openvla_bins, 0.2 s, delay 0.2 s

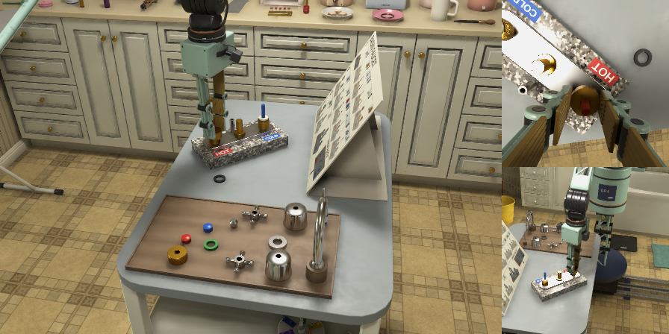R -96 -109 1358, 3 83 55, -49 49 -72, 39. Base. Camera 765, -3 -83 -56

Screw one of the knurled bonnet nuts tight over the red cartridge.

128 128 128 128 132 130 42 128 128 128
